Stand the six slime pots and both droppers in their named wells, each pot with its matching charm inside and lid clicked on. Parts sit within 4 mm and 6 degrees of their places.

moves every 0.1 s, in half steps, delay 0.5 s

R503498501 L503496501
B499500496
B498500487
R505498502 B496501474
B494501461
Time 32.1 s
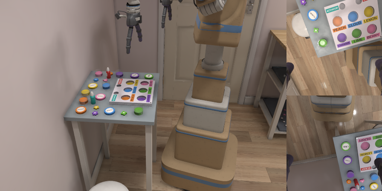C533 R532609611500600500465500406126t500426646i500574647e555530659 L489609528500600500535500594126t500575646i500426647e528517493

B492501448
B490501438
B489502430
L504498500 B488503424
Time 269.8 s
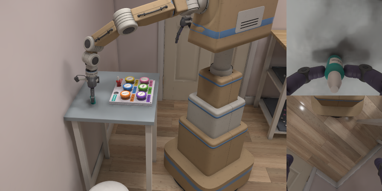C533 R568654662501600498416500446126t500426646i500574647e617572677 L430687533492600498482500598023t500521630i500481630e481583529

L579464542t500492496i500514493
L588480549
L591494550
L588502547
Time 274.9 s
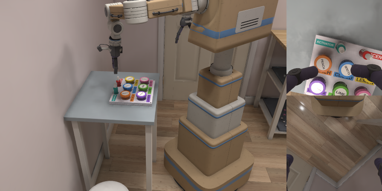C533 R568654662501600498416500446126t500426646i500574647e616572677 L462651544491600499481499598046t500532630i500469631e493565504

hold
hold
hold
hold
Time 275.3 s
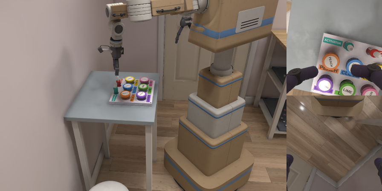C533 R568654662501600498416500446126t500426646i500574647e616572677 L463651540492600499481500598046t500532630i500469631e497562500

hold
hold
hold
hold
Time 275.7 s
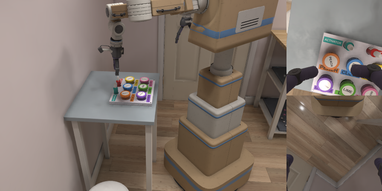C533 R568654662501600498416500446126t500426646i500574647e616572677 L463651540492600499481500598046t500532630i500469631e497562500

hold
hold
hold
hold
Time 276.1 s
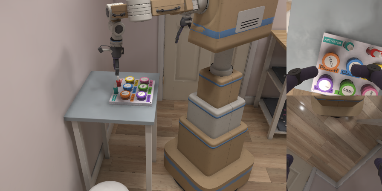C533 R568654662501600498416500446126t500426646i500574647e616572677 L463651540492600499481500598046t500532630i500469631e497562500

done
